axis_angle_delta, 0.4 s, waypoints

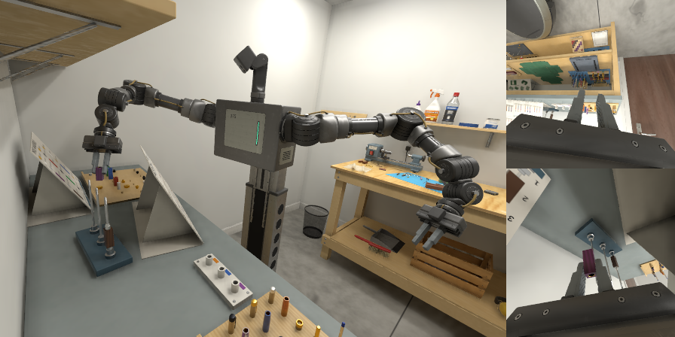R 608 -245 1067, 36 43 -83, -80 61 -3, 19. L 94 702 975, 59 -32 -74, 54 84 7, 22. Base. Camera 917 616 1341, -79 -55 -28, -59 80 9

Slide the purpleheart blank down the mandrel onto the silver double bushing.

right position: 3.9 14.5 4.9; rotation: -0.05 0.07 1.00 24.0; gripper: 1.3
left position: 0.0 0.0 0.0
base: 0.0 0.0 0.0
